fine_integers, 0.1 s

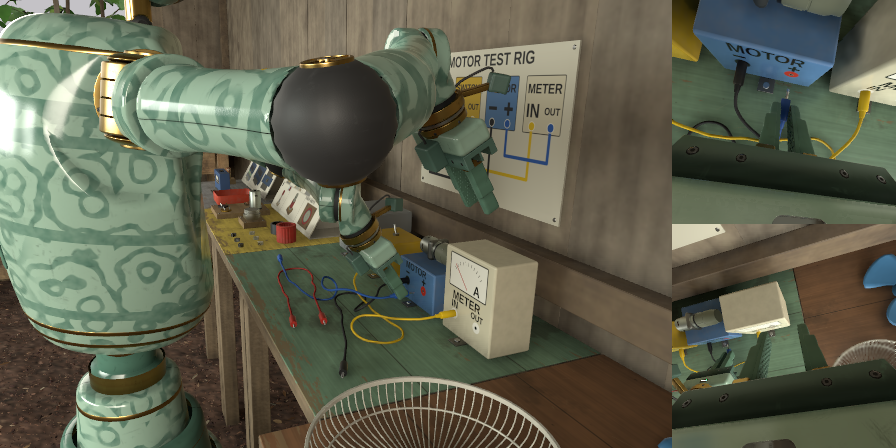R 478 -319 255, 52 0 -86, -2 -100 -1, 34. L 467 -118 49, 54 0 -84, -1 -100 -1, 10. Base. Camera 44 -893 406, 35 90 -26, 93 -36 0
47808,-31858,25523,-30232,263,-8417,3406,46733,-11826,4862,-30095,187,-8903,1017,0,0,0

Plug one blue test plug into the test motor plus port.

47836,-31855,25515,-30231,261,-8415,3406,48301,-11803,4809,-30072,56,-8887,0,-1,0,-1
